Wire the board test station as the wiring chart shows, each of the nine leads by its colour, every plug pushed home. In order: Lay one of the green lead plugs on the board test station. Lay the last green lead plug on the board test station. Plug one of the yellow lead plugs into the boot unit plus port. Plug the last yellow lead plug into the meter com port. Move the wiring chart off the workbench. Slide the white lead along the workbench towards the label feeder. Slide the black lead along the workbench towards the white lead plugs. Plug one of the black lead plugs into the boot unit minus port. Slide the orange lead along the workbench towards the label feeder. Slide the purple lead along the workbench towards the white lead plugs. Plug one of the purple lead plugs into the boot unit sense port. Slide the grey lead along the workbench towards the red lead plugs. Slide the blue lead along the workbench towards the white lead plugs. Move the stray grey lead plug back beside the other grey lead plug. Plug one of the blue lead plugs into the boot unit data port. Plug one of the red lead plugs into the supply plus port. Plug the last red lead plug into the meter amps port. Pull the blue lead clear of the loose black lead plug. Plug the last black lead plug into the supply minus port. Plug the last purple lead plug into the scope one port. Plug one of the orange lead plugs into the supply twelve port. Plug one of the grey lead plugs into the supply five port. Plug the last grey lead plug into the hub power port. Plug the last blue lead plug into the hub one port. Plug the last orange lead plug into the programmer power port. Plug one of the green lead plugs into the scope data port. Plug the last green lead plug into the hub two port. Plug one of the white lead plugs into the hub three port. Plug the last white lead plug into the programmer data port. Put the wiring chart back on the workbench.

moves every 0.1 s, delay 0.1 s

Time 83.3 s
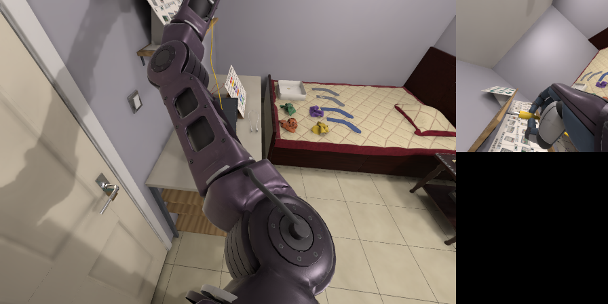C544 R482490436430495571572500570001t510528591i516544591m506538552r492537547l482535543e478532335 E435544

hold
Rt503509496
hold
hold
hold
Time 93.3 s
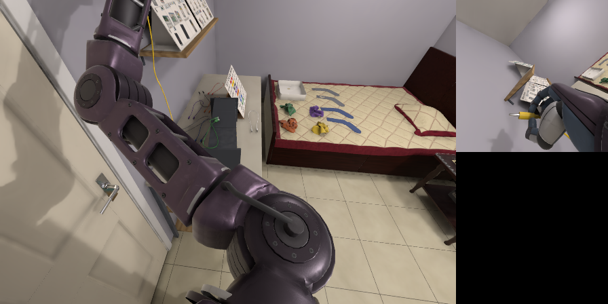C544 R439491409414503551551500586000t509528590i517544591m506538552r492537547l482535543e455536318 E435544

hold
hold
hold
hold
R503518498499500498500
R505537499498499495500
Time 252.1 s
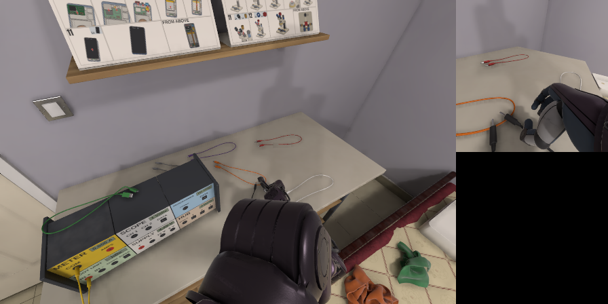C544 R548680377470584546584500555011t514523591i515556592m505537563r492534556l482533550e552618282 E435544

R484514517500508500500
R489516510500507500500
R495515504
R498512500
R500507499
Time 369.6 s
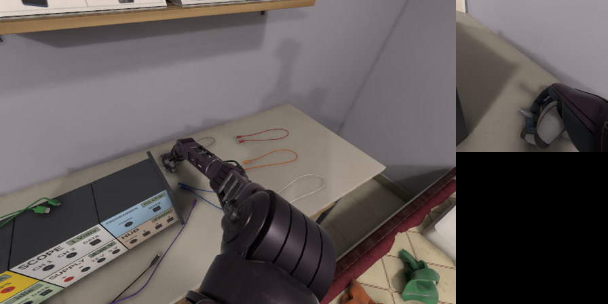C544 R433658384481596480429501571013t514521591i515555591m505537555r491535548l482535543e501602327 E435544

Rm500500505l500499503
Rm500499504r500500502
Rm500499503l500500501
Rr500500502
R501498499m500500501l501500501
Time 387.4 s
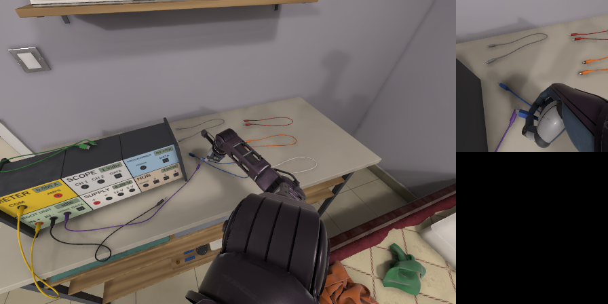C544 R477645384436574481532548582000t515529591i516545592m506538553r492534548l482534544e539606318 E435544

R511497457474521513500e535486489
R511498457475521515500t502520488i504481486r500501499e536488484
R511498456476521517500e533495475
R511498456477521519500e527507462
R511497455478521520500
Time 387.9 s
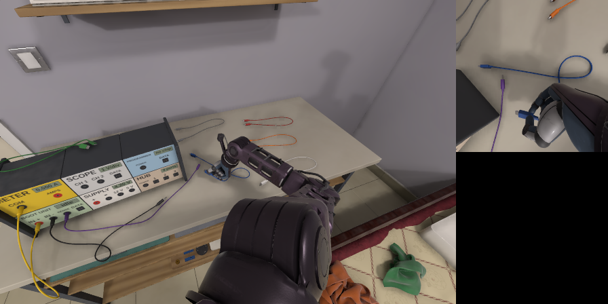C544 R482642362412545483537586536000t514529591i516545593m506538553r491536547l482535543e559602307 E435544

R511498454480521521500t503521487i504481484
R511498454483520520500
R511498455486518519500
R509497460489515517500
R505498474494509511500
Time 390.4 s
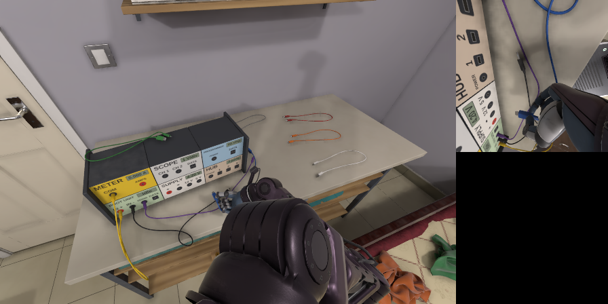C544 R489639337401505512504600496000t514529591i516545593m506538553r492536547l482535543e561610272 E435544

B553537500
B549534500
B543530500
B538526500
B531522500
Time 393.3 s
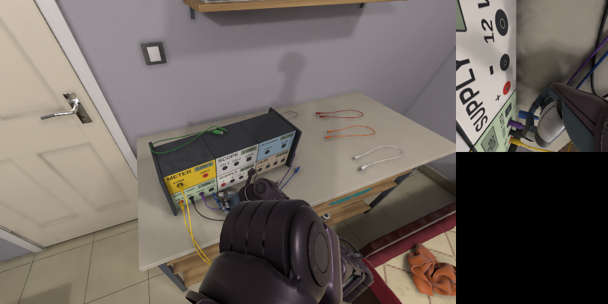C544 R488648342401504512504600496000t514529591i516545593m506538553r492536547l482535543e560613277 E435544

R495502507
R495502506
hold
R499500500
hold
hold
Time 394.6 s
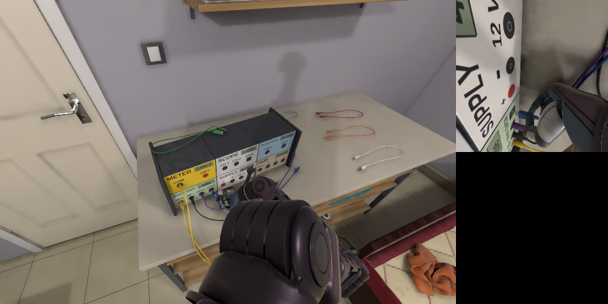C544 R487648344401504512504600496000t514529591i516545593m506538553r492536547l482535543e560613279 E435544

R497499504499499500500
R497499503498499499500
R498499502498500498500
R498499502498501498500
R498499501
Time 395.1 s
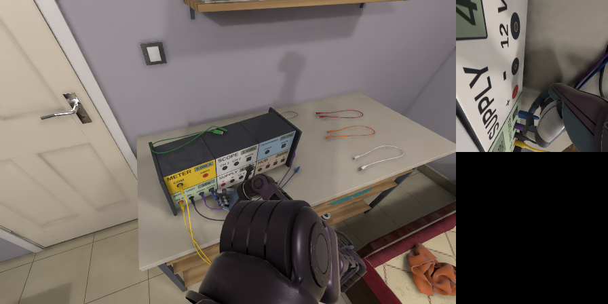C544 R486648345401506511505600493000t514529591i516545593m506538553r492536547l482535543e559613281 E435544

hold
R498499501
hold
hold
R497499502498500498500
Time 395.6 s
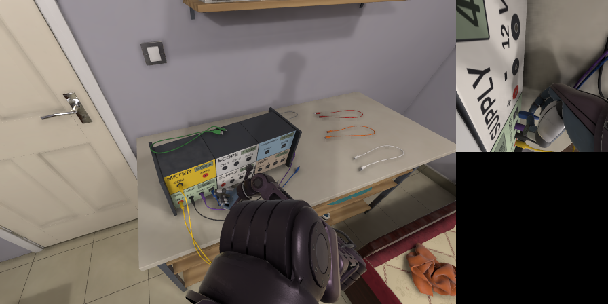C544 R486648345401507512506600492000t514529591i516545593m506538553r492536547l482535543e559613282 E435544

R496497504494501496500
R496496505493501494500
R495497506494501496500
R495498505497500498500
R495499505
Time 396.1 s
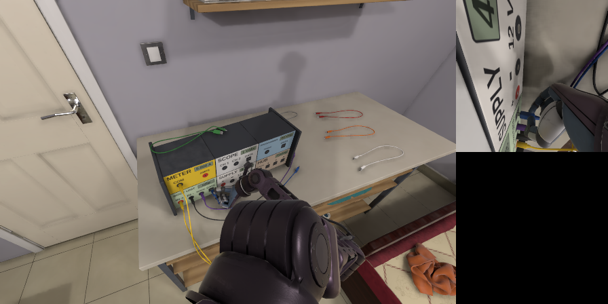C544 R486647346402514512512598484000t512530590i516545593m506538553r492536547l482535543e560611286 E435544

R495499505
hold
hold
R495499505
R494500507499501502500
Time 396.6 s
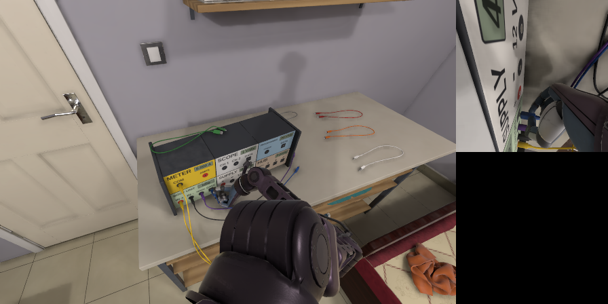C544 R485647347402514512512598483000t511530590i516545593m506538553r492536547l482535543e559611288 E435544

R494500508499502503500
hold
R494499506
R494499506
hold
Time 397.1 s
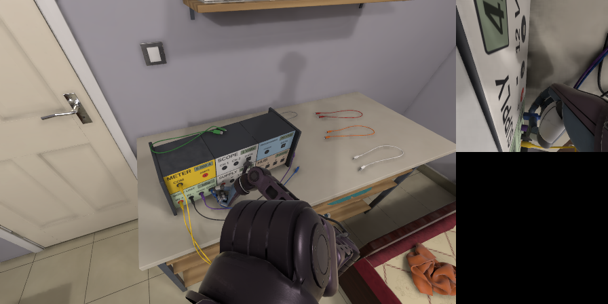C544 R485648349402512513509598481000t509530590i516546593m506538553r492536547l482535543e558612288 E435544

R495499505
R495499504500500500500
hold
hold
R497498501t507519489
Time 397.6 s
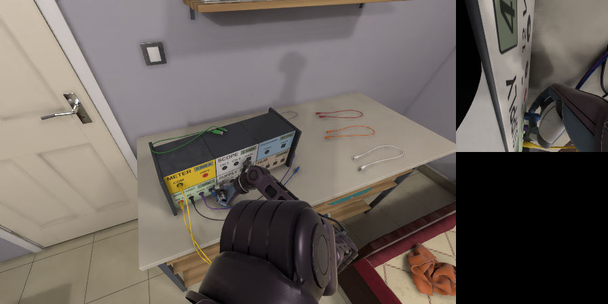C544 R484648349402512513509598481000t509530590i516545593m506538553r492536547l482535543e558612289 E435544

R498497500t507513493i503487490m500500503r500500501l501499502
Rt505502498i500500496m500498506r500499505
Rt504495500i499508498m500499506r500499506l500499504
Rt504493501i499508499r500499504l500499504
Rt503492502i499508500m500500502r500500503
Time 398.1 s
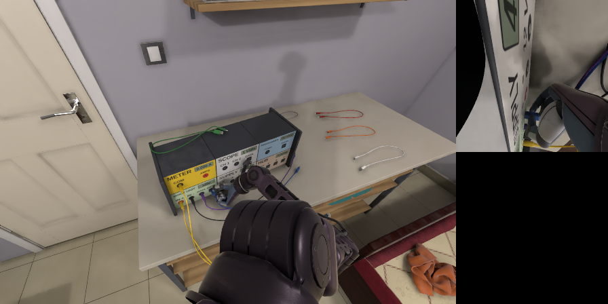C544 R485647349402512513509598481000t513530589i515549591m506536558r492535550l482534545e559612288 E435544

Rt501497501i499503500m499500504r500500502l500499502
R499500499l500500502
Ri500499500r500500502
hold
hold
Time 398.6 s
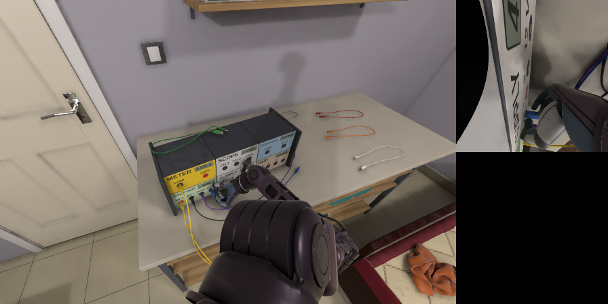C544 R484647349402512513509598481009t515524591i514555591m505536562r492535554l482533549e559612288 E435544

Rr500499501
R509497496502498498500t500499500i500501500
R526492491505495495500
R539485490509491490500
R541478496514486485500
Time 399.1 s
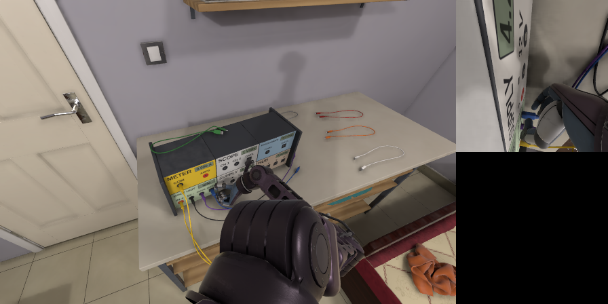C544 R491645346402516510514598486010t515524591i515556592m505536562r492534556l482534549e565607285 E435544

R535474504518483482500
R530472508521482481500
R526471510522482481500
R525471510524483482500
R524471511524483484500
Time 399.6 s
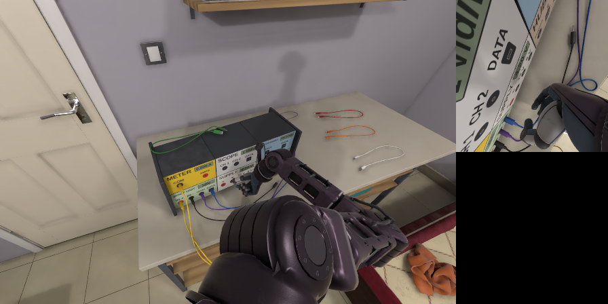C544 R508633349411545493542587525010t515523591i515556592m505536562r492534556l482534549e576592289 E435544

R524471511525484485500
R524469512526485486500
R525468512527486487500e508492483
R526467513527487489500e503502479
R525468513525489492500e499511478
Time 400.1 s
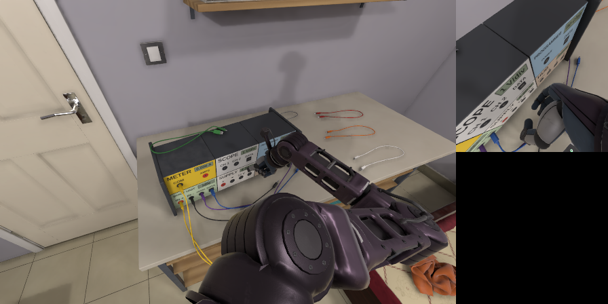C544 R520620354425566495548559565010t515523591i515556592m505536562r492534556l482534549e581585285 E435544

R519476509518492495500e496513484
R510487504509496497500e497509492
R502496501503499499500
hold
hold
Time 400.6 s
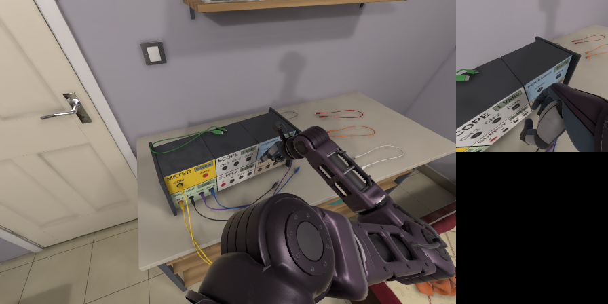C544 R529611358431573505543535583010t515523591i515556592m505536562r492534556l482534549e580589278 E435544

hold
hold
R496482509502496497500
R493465519505491494500
R487462530508487492500
R483471537509485492500
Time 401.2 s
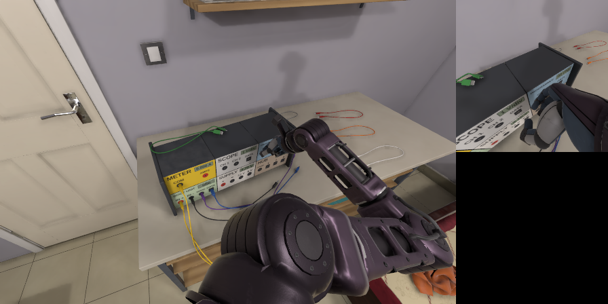C544 R528605362434575503540531586010t515523591i515556592m505536562r492534556l482534549e581585284 E435544

R479481543510484492500e487491546
R478488546510484492500e481499545
R477495547511484493500e477502543
R477498546511485494500e474504540
R477499546511486495500e474500537
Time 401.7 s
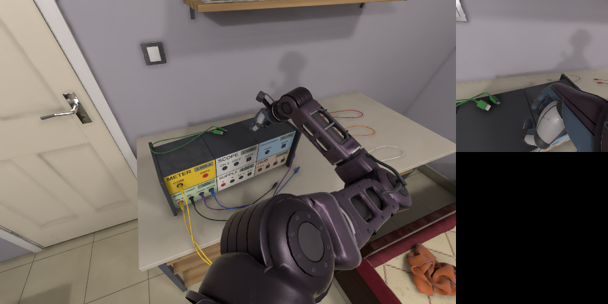C544 R519596382444583499518513598010t515523591i515556592m505536562r492534556l482534549e575580306 E435544

R478499543510488496500e475498533
R485500528507493497500e483498522
R493500512
hold
hold
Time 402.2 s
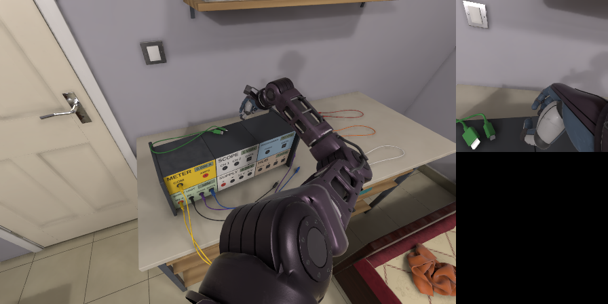C544 R511596399449586501501500600010t515523591i515556592m505536562r492534556l482534549e565580318 E435544

hold
hold
hold
R498500499
hold
hold
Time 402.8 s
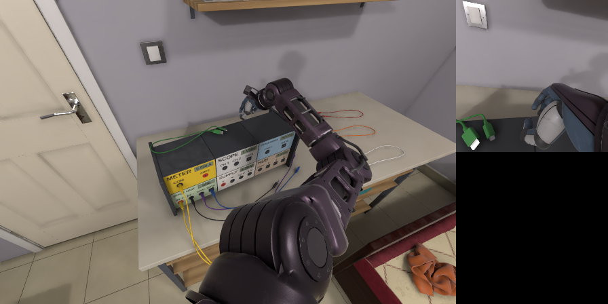C544 R511596399449586501502500600010t515523591i515556592m505536562r492534556l482534549e565580318 E435544

R499500499
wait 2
B499497499
B495490496
B489480491
B483469487
B478460483
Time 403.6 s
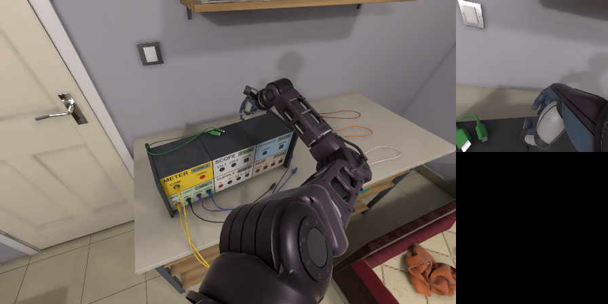C544 R512596399449586502502499600010t515523591i515556592m505536562r492534556l482534549e567580319 E435545

B474454480
B472450478
B471448478
B472449478
B474453480
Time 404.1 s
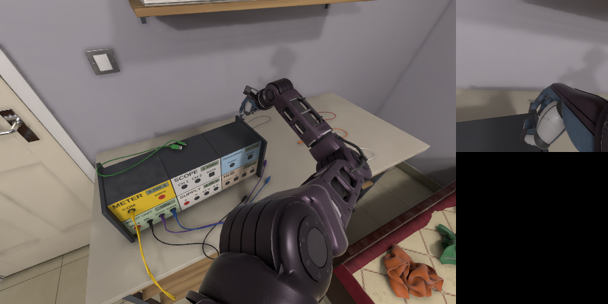C544 R511596399449586501502500600010t515523591i515556592m505536562r492534556l482534549e565580319 E435544

B477459482
B482467486
B487476489
B493487494
B497494497
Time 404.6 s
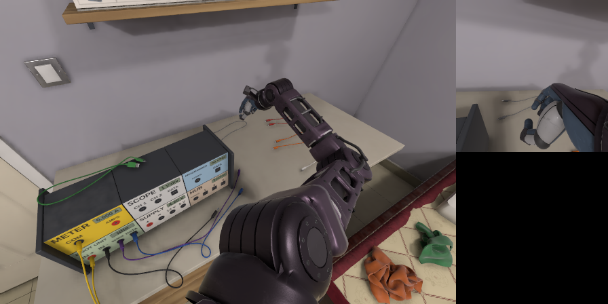C544 R511596398448586501502500600010t515523591i515556592m505536562r492534556l482534549e564580318 E435544

B497491497
B493481493
B489470489
B486461486
B483455483
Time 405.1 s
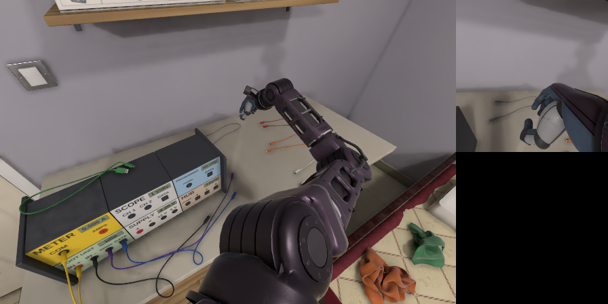C544 R512595399449586502502499600010t515523591i515556592m505536562r492534556l482534549e567580320 E435545

B481451481
B481448481
B481447481
B481449481
B482453482
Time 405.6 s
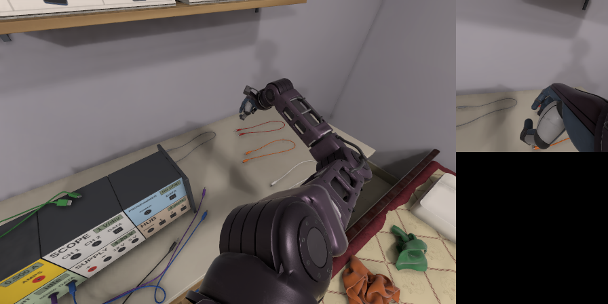C544 R511596399449586501502500600010t515523591i515556592m505536562r492534556l482534549e565580319 E435544

B485460485
B488468488
B492477491
B496487495
hold
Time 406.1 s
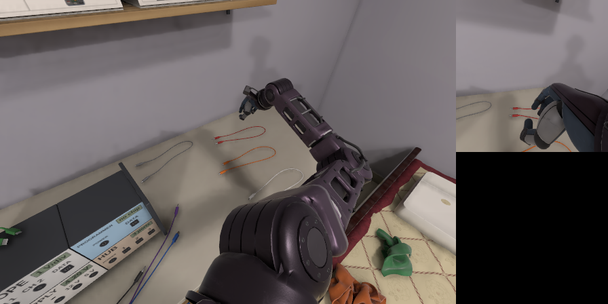C544 R511596398448586501502500600010t515523591i515556592m505536562r492534556l482534549e565580318 E435544

hold
hold
hold
hold
hold
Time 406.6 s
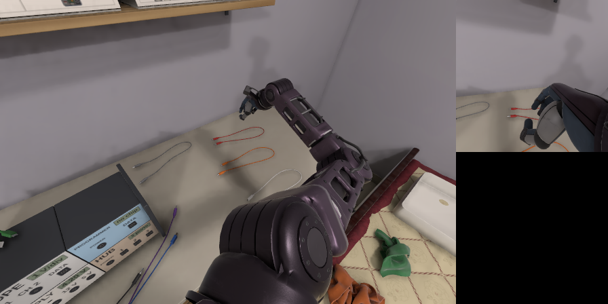C544 R511596399449586501502499600010t515523591i515556592m505536562r492534556l482534549e565580319 E435544

hold
hold
R499501499
R499506499e499506501
R499512500e499512501
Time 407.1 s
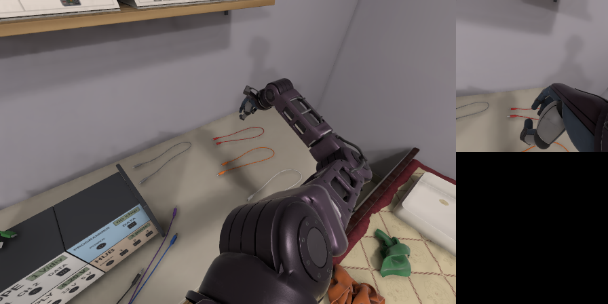C544 R511596399449586501502500600010t515523591i515556592m505536562r492534556l482534549e565581318 E435544

R499518500e500518501
R499523499e500523500
R499529499e500526499
R499527499e499525500
R499524499e499523500
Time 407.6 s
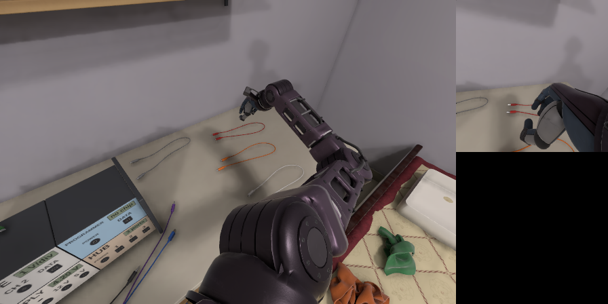C544 R511597399449586501502500600010t515523591i515556592m505536562r492534556l482534549e565582318 E435544

R499520499e499521501
R499520499e500520501
R499522499e500522501
R499522499e499523501
R499521500e499522501
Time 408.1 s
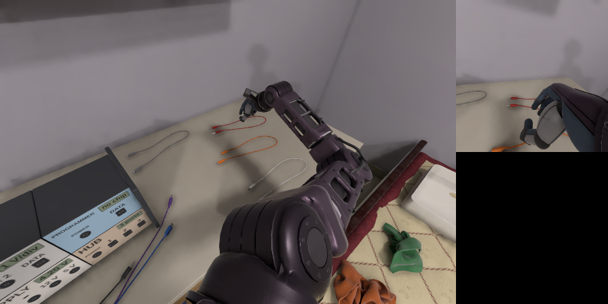C544 R511598399449586501502500600010t515523591i515556592m505536562r492534556l482534549e565582318 E435544

R499521500e499521501
R499521499e500521501
R499521499e500522501
R499523499e500524501
R499524499e499525501
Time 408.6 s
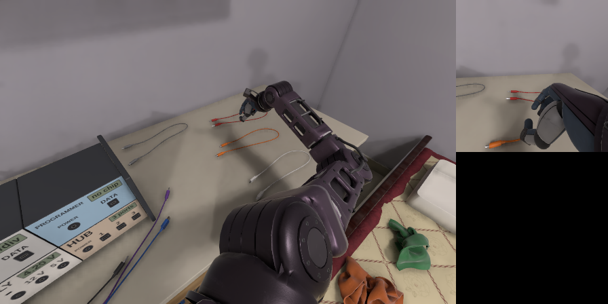C544 R511597399449586501502500600010t515523591i515556592m505536562r492534556l482534549e565580318 E435544

R499522499e499524501
R499516499e499521502
R499510500e499514502
hold
hold
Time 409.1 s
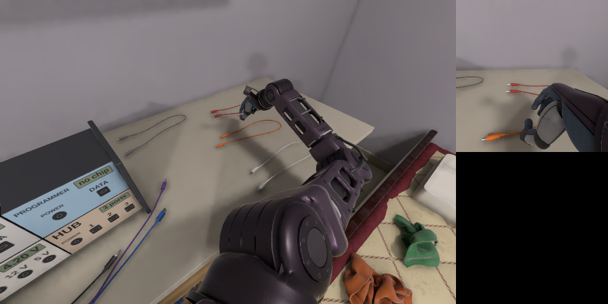C544 R511596399449586501502500600010t515523591i515556592m505536562r492534556l482534549e565580318 E435545

hold
hold
R490500517
R480500535
R473500547
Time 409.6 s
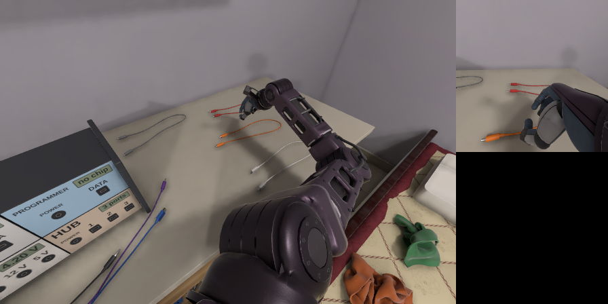C544 R509596403448586501502500600010t515523591i515556592m505536562r492534556l482534549e561577324 E435544

R473502547500500500500
R475506545500500500500
R478512540500500500500e462459530
R486520528e468464523
R495527515502501499500e479476512
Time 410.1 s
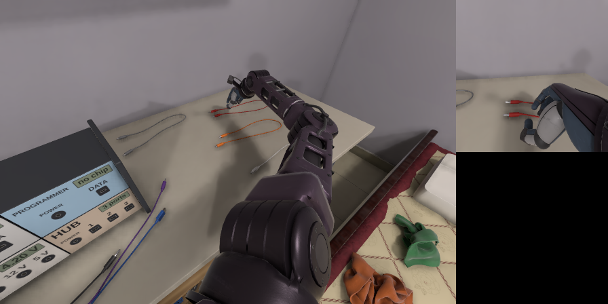C544 R498599422448585499500502600010t515523591i515556592m505536562r492534556l482534549e547564337 E435544

R501522504
R502511500
hold
hold
hold
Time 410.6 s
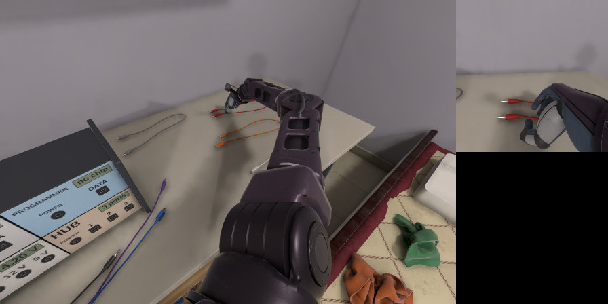C544 R497607427449586500501500600010t515523591i515556592m505536562r492534556l482534549e541558341 E435544

hold
R488504499500501500500
R478508501
R476511502501502500500
R482515501
R490516499
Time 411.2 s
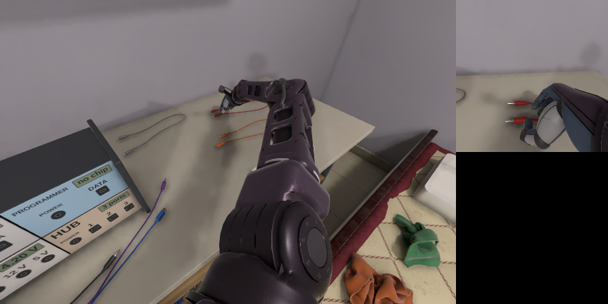C544 R490611428449586501502500600010t515523591i515556592m505536562r492534556l482534549e532551344 E435544

R496514498
R499508498
hold
hold
hold
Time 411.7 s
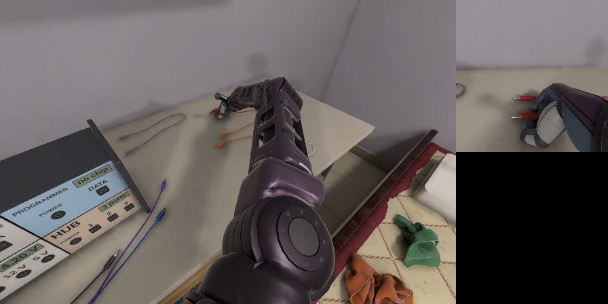C544 R488616428448586502503500600010t515523591i515556592m505536562r492534556l482534549e528552345 E435544

hold
hold
R500498497
R501498497
R501498497
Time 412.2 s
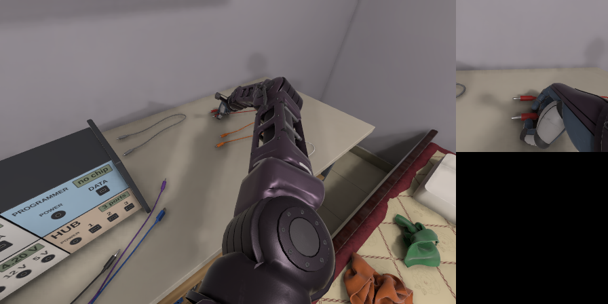C544 R488616428448586502503500600010t515523591i515556592m505536562r492534556l482534549e528552345 E435544

hold
hold
hold
Rt500505500i500495500l501499501
hold
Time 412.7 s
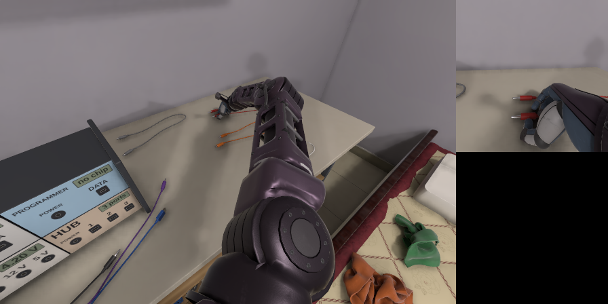C544 R488616428448586502503500600010t515523591i515556592m505536562r492534556l482533549e528552345 E435544

Ri501495500
Ri501495500
Ri501495500
Rt500496500i500499500
Rt501505497i501493496m500500499r500500499l500500499
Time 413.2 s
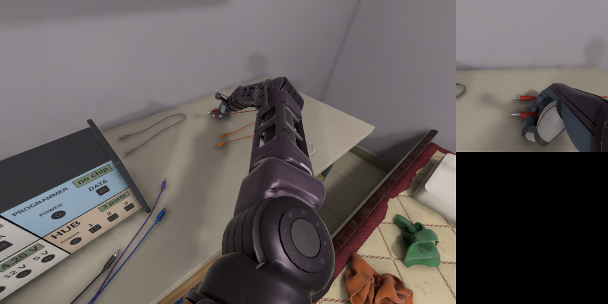C544 R488615428448586502503500600003t514528591i516549592m505536562r492534556l482533550e528552345 E435544

Rt501511494i502489493m500500497r500500497l500500498
Rt501509496i501492496
Rt500508496i501492496m500500497l501500498
Rm500500497r500500498l501500498
Rr500500498
